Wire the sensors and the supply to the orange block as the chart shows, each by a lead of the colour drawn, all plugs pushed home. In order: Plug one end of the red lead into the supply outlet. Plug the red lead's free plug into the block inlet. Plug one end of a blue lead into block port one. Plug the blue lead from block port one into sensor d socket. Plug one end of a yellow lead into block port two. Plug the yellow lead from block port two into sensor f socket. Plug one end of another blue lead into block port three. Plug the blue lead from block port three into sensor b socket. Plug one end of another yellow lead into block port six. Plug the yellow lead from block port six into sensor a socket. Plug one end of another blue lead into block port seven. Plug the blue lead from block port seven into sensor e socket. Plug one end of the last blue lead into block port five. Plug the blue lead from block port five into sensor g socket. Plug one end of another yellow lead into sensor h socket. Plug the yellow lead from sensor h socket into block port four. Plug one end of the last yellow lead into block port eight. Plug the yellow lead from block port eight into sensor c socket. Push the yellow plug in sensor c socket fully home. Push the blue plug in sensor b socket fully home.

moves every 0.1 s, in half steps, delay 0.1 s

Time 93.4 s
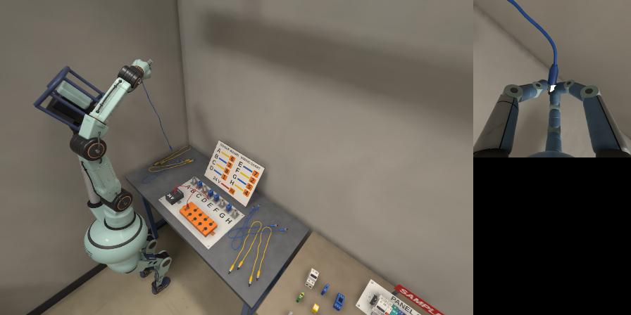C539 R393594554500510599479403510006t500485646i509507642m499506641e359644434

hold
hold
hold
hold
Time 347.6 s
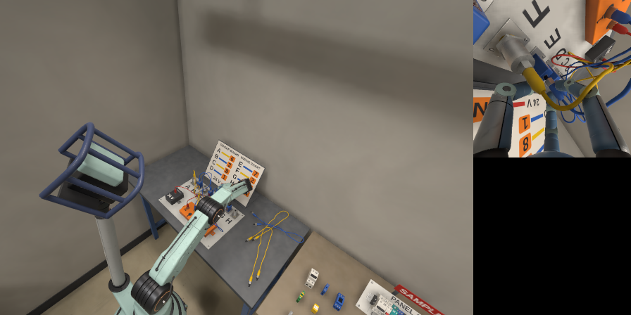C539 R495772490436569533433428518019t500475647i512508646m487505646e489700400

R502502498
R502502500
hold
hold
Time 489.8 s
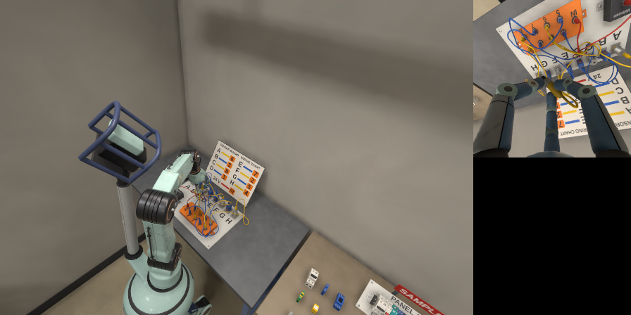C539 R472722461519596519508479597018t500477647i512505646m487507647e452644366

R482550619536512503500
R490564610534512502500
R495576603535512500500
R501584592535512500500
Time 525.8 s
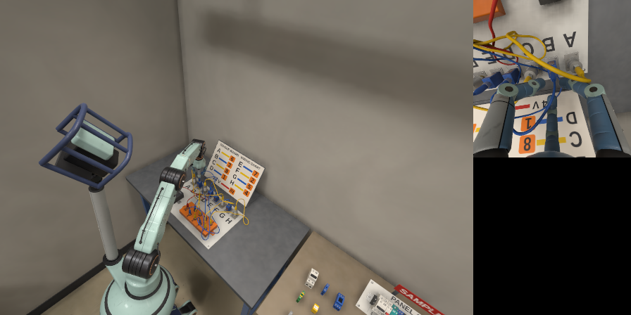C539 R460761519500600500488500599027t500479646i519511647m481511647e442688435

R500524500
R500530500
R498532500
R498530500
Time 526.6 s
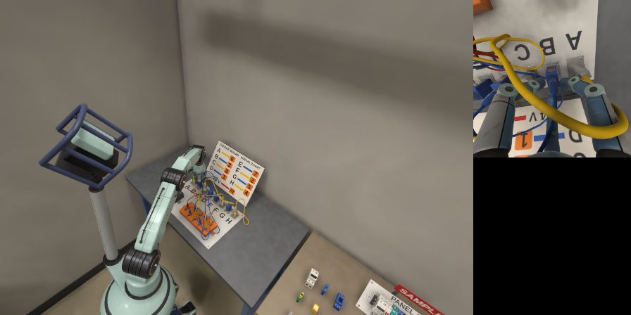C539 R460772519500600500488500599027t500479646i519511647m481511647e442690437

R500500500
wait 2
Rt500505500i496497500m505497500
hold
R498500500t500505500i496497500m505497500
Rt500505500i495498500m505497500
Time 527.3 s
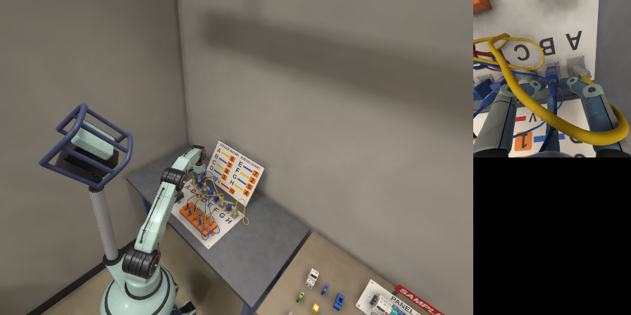C539 R460772519500600500488500599019t500483646i516509647m485509647e442690436

Rt500504500i495498500m505497500
Rt500505500i495498500m505497500
Rt500505500i499500499m501500499
R500502500t500503500i500500499
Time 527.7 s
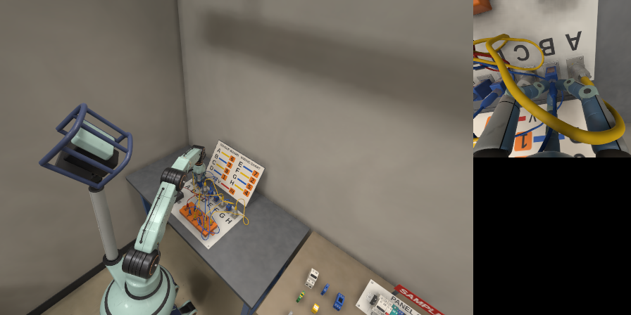C539 R460772519500600500488500599011t500488647i513507648m488507648e442690436

Rt500512493i482490489m519489488
Rt500523484i468481476m533481475
Rt500531476i460477462m540477461
hold
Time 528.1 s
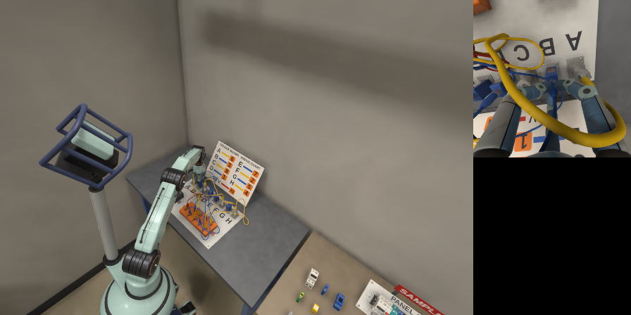C539 R460772519500600500487500599006t500491645i512505646m490505646e442690437

R500500500i461479463
Rm539478462
R500502500
hold
R500504500
R500506500
R500510500
R500514498
R500516498
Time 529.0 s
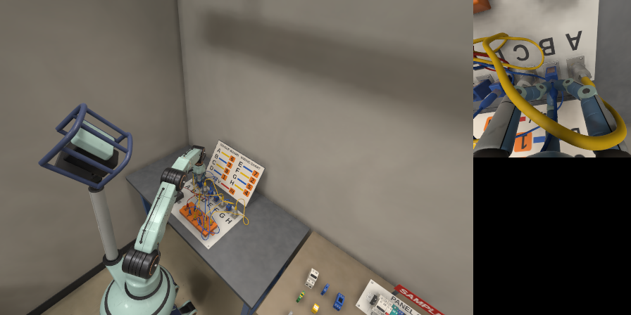C539 R460773519500600500487500599006t500491645i512506646m490506646e442690436

R502518500
R502520502
R499522504
R497524504
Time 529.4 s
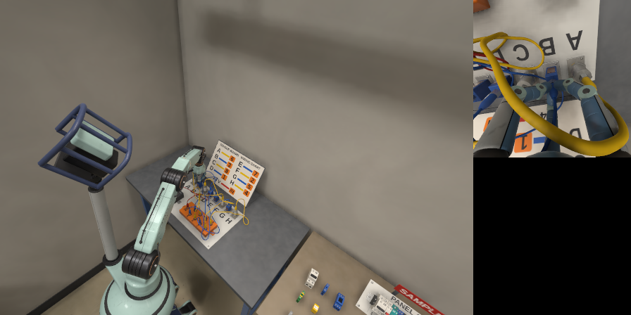C539 R460773519500600501487499599006t500491645i512505646m490506646e442691437

hold
R496524501
R498526500
R500526498
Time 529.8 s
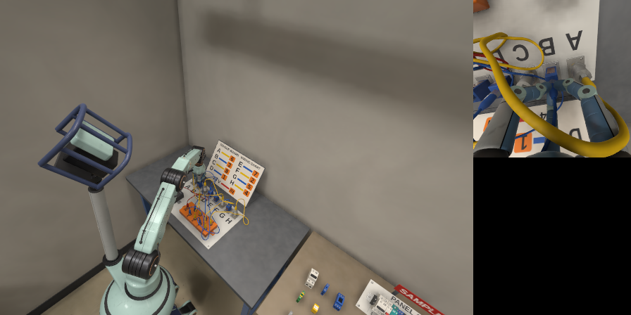C539 R460773519500600501488499599006t500491645i511505645m490505646e442690437

R500526500
hold
R498522502
R498520502
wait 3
R500512502t500526481i465481469m536480467
R500506502t500511492i480490486m520489485
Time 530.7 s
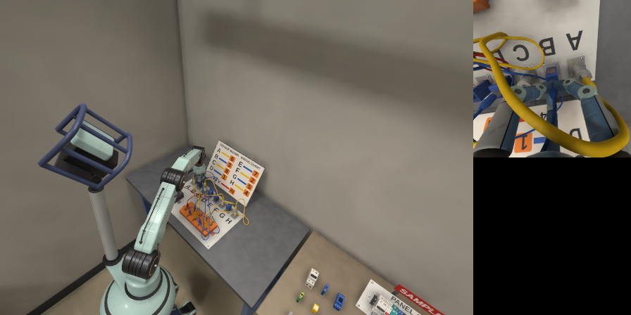C539 R460773519500600501488499599006t500491645i511505646m490505646e442690436

R498502502t500492500i502502498m497502498
R498500500t500485502i510508501m489508501
R500496500t500485502i512509502m488509501
R500494500i510508502m489508501
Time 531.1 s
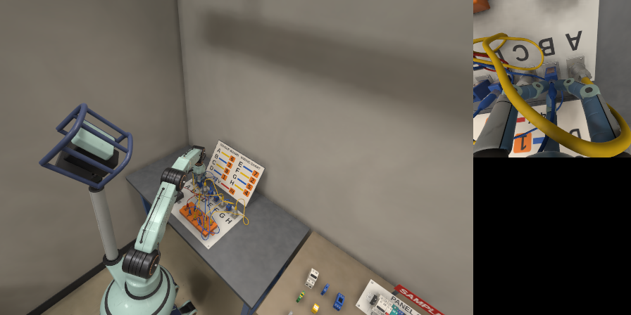C539 R460773519500600500487500599022t500480646i516509645m484509646e442690437

R500496500t500497500i504503501m496503501
R500496500t500501500i501500500m499500500
Ri499499500m501499500
hold
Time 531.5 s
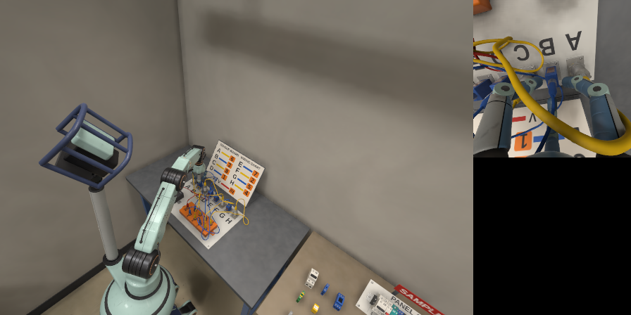C539 R460772519500600500488500599036t500475647i523513647m477513647e442690436

hold
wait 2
R500480500t500488500i510506500m490506500
R500454500t500476500i521512500m480512500
R500426500t500466500i533519499m471517500
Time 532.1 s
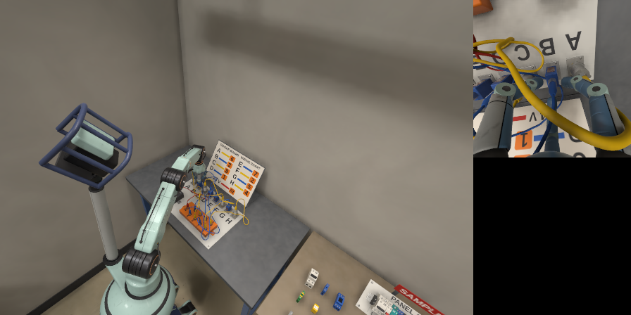C539 R460769520500600500488500599045t500469647i526515647m473515647e442689436

R498406498t500463500i543525496m467519500
R496390489t500470500i544525491m472516500
R494388479t500483499i535520488m482510499
R491410460500498498500t500492499i516509493
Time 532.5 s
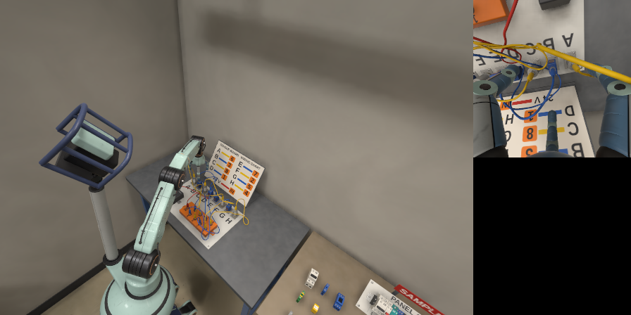C539 R460751519500600500488500599129t500430648i568539645m440535648e441685433

R488438443502496498500i504502498
R484460432502496498500i497498502
R485478428500496498500i489494506
R485488426500496500500i487493506
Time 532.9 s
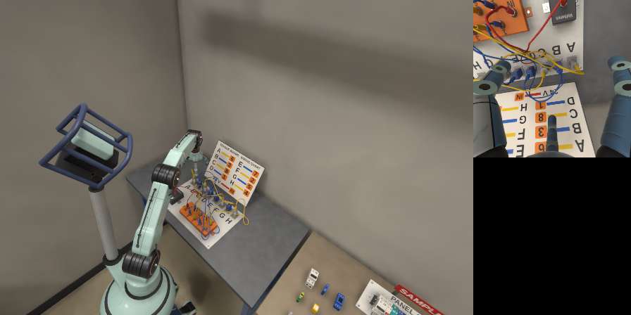C539 R457736507502600502486498599142t500422647i581547640m433539647e439670421

R486492422500496500500i490494505
R487494414500496498500
R486496410502496498500
R487498406502496498500
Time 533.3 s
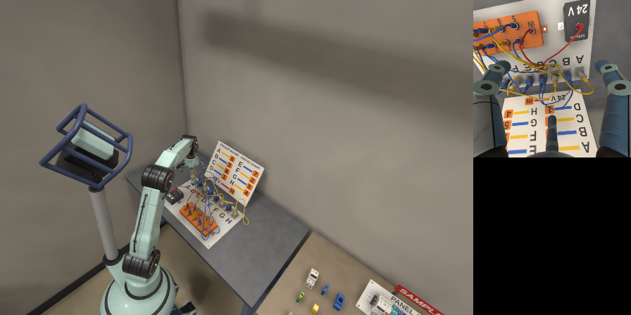C539 R454734487503600504482497598141t500422647i569540646m433539647e435654398

R488498402500496498500
R486498400500496498500
R487500396501496496500
R488500392501496496500
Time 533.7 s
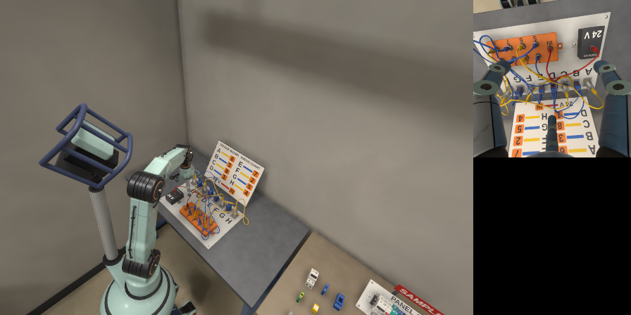C539 R451733466505600506479495598141t500422647i568539647m433539647e432646377

R489502392500494498500
R491506395500494498500
R493514397501494496500
R500536414503492494500
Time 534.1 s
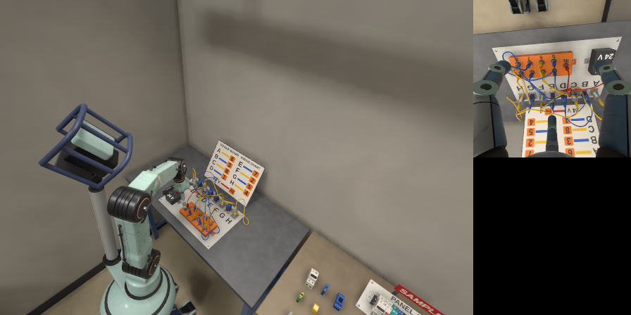C539 R450735442507599509475493596141t500422647i568539647m433539647e426644353

R505556440503492494500
R506560469501494496500
R504552491500496498500
R502540498
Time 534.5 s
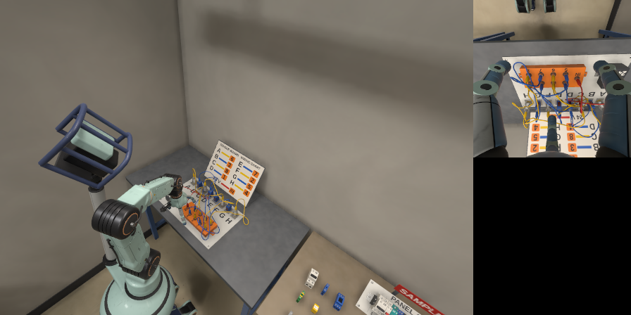C539 R450746431510599511469492595141t500422647i568539647m433539647e424644349

R502526500
R500512500
hold
hold
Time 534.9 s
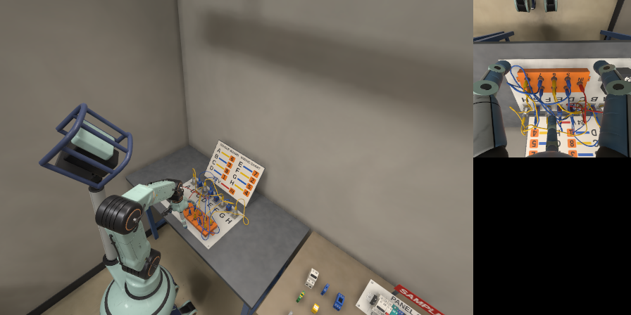C539 R451751431510599512469492595141t500422647i568539647m433539647e425644352

R500500500
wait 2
R500478500
R498454502500498500500
R493434507504484499500
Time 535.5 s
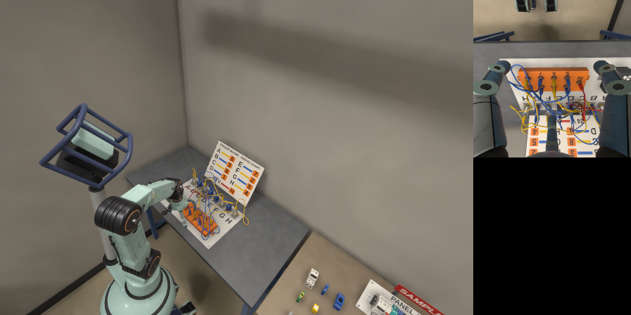C539 R450746431510599512468492594141t500422647i568539647m433539647e424644349

R485428514509470498500
R474448522511460496500
R469478527511456494500
R475494524514450492500
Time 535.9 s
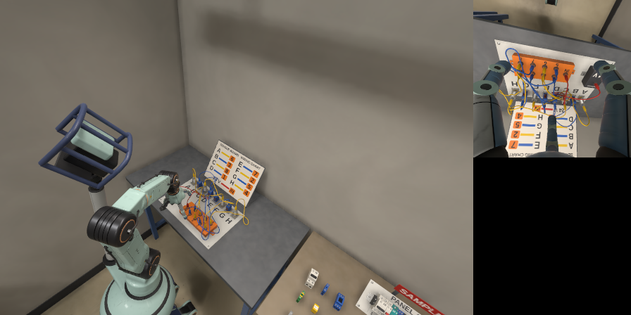C539 R445735435509597522443487581141t500422647i568539647m432539647e424645341

R485500514514452492500
R493500505509470496500
R498498502504490499500
R500500500
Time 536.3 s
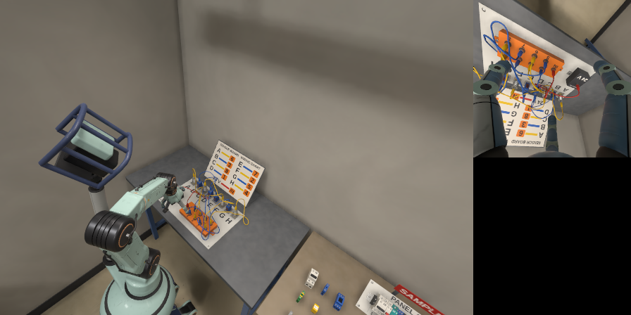C539 R443734438507595530425485564141t500422647i568539647m432539647e423646338

hold
hold
hold
hold
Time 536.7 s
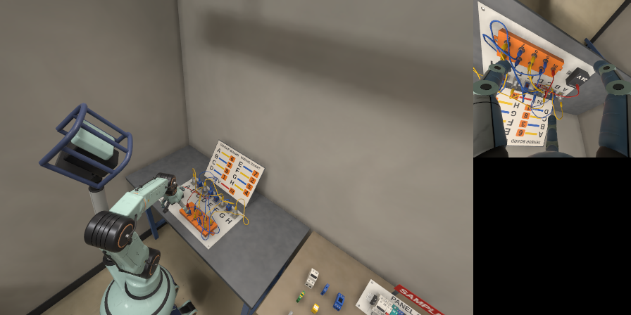C539 R443735438507595530425485565141t500422647i568539647m432539647e423646338

hold
hold
hold
hold
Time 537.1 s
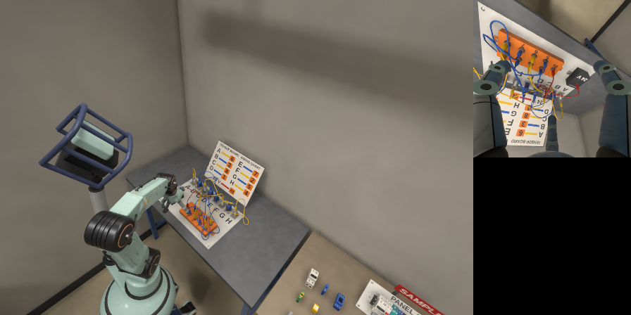C539 R443735438507595530425485565141t500422647i568539647m432539647e423646338

done
